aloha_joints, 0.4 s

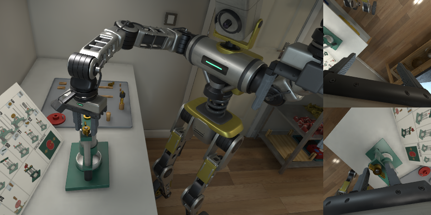R joints 100 10 -102 49 -76 89 7, 580 -89 266, 0 0 -100, 52 -85 0, 42. L joints -22 140 40 72 132 -108 17, 415 342 535, 0 0 -100, 0 100 0, 110. Torso joints 454. Base. Camera 813 385 739, -62 -53 -57, -72 67 17
[-0.387, 2.438, 0.707, 1.257, 2.311, -1.891, 0.291, 1.00, 1.744, 0.167, -1.774, 0.857, -1.326, 1.558, 0.124, 0.38, 0.454, 0.000, 0.000, 0.000]

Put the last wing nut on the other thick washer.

[-0.386, 2.438, 0.706, 1.258, 2.311, -1.891, 0.291, 1.00, 1.775, 0.160, -1.761, 0.837, -1.314, 1.596, 0.120, 0.38, 0.454, 0.000, 0.000, 0.000]
